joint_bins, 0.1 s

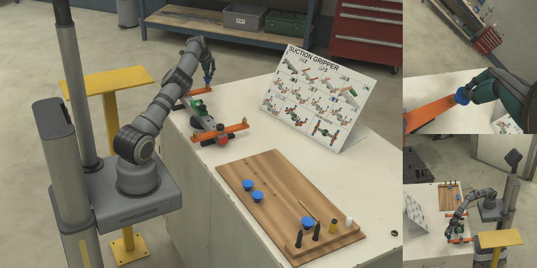R joints -27 62 47 43 -60 54 34, 533 451 1024, 0 1 -100, 86 51 1, 0, tips 11 39 103, 19 40 104, 2 38 103. Torso joints 576. Base. Camera -215 -1050 1885, 35 74 -57, 90 -43 1

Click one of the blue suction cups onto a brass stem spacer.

142 114 132 154 126 124 138 0 127 125 129 129 130 129 128 130 129 128 128 128 128
